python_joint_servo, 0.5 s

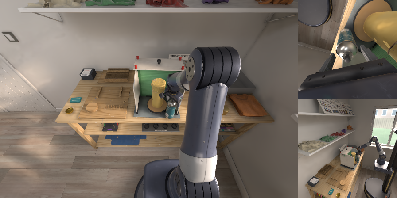R joints -2 37 91 -11 46 58, 526 -13 173, 11 -13 -99, 75 66 0, 82. Torso joints 583. Base. Head 0 49. Camera 19 154 786, 66 0 -75, 0 -100 0
arm.servo_j([-0.036, 0.648, 1.594, -0.186, 0.797, 1.012])
arm.gripper.move(0.082)
torso.move(0.583)
base.move(0.000, 0.000, 0.000)
head.move(0.001, 0.849)

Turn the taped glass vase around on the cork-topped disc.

arm.servo_j([-0.035, 0.593, 1.570, -0.173, 0.876, 0.992])
